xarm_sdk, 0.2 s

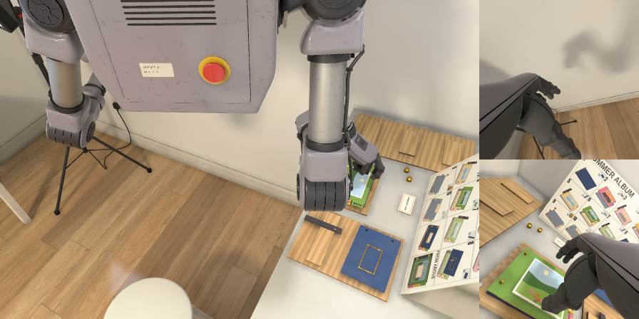R 186 -389 815, 0 0 -100, -38 -92 0, 75, tips 15 2 124, 25 91 125, 5 92 125, -11 40 66, -27 38 60. L 487 386 893, 0 0 -100, -100 0 0, 96, tips 15 12 123, 26 -105 124, 5 -106 125, -16 -106 122, -40 -102 103. Base. Camera -543 -145 1619, 68 10 -73, 9 -99 -5
right.set_servo_cartesian([186.1, -389.5, 815.3, -180.0, -0.1, -22.3])
right.set_gripper_position(660)
right.move_thumb(14.7, 1.9, 124.2)
right.move_index(24.5, 91.2, 125.5)
right.move_middle(5.0, 91.7, 125.2)
right.move_ring(-11.3, 40.1, 66.1)
right.move_little(-27.0, 37.6, 59.5)
left.set_servo_cartesian([487.0, 386.1, 892.8, -179.9, -0.1, -90.0])
left.set_gripper_position(850)
left.move_thumb(15.0, 12.0, 123.1)
left.move_index(25.9, -105.4, 124.4)
left.move_middle(5.0, -106.2, 125.3)
left.move_ring(-16.1, -106.3, 121.7)
left.move_little(-39.7, -102.0, 103.2)
base.move(0.0, 0.0, 0.0)

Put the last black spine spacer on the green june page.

right.set_servo_cartesian([186.3, -389.6, 815.3, -180.0, -0.1, -22.3])
right.set_gripper_position(648)
right.move_thumb(14.8, -2.6, 124.2)
right.move_index(25.0, 96.7, 125.5)
right.move_middle(5.0, 73.7, 118.7)
right.move_ring(-11.7, 40.4, 65.3)
right.move_little(-27.3, 37.5, 59.6)
left.set_servo_cartesian([487.0, 385.9, 892.7, -179.9, -0.1, -90.0])
base.move(-0.2, 0.1, 0.0)
